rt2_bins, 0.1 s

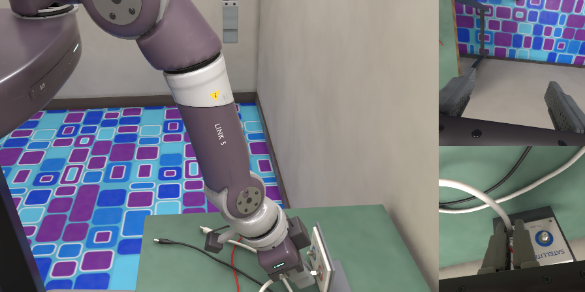R 564 -251 859, 49 11 -86, -9 99 7, 11. L 447 170 1119, 0 0 -100, 0 100 0, 94. Base. Camera 450 -712 1410, -3 83 -55, 100 2 -1

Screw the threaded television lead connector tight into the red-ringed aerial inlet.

0 128 128 128 151 130 128 233 128 128 128 128 128 128 0 128 128 128
